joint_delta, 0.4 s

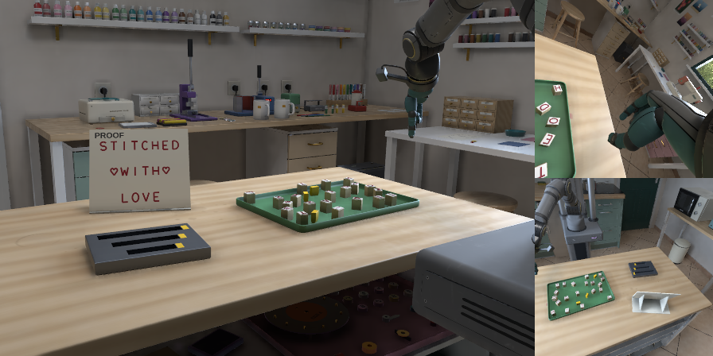R joints 13 39 -14 76 -16 34 41, 586 -258 155, 0 0 -100, 63 -78 0, 16, tips 13 19 104, 13 60 105, 6 37 63. Torso joints 537. Base. Camera -205 628 307, 82 -53 -22, -54 -84 1

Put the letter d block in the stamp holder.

R501499500501500499499500t500500500i500500500m500500500 B559558507
